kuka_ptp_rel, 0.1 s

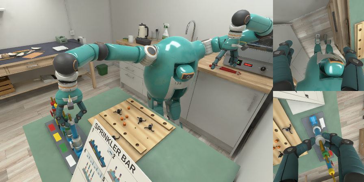R joints 66 102 -51 59 96 -93 60, 380 -708 219, 6 -12 -99, 12 -98 12, 13, tips 0 -14 143, 12 16 145, -12 16 146. L joints 121 61 -64 114 -56 101 -3, 323 101 329, 0 -1 -100, 0 -100 1, 126, tips 0 75 145, 12 -74 147, -12 -74 147. Torso joints 469. Base. Camera 868 -623 635, -79 30 -53, 35 94 2

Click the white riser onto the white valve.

R: PTP_REL {A1 0.00, A2 0.07, A3 0.02, A4 0.07, A5 0.04, A6 0.00, A7 0.02}
R: GRIP(0.4)
